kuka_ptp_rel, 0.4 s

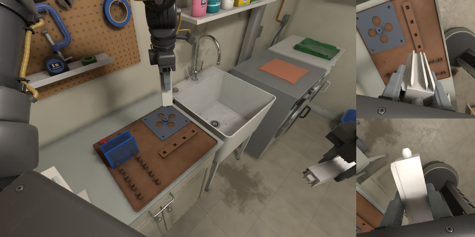R joints 122 34 -116 118 -71 19 40, 470 -241 1200, 0 0 -100, -74 -67 0, 35. L joints 130 29 -124 97 -73 32 -81, 540 268 1273, 0 0 -100, -81 -59 0, 36. Torso joints 895. Base. Head 25 46. Camera 124 33 1592, 63 29 -72, 42 -91 0

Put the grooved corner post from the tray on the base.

R: PTP_REL {A1 -0.04, A2 0.04, A3 -0.04, A4 -0.07, A5 0.01, A6 -0.03, A7 -0.11}
R: GRIP(23.5)
L: PTP_REL {A1 6.45, A2 11.73, A3 -5.23, A4 7.63, A5 -3.12, A6 -1.56, A7 18.52}
L: GRIP(24.3)
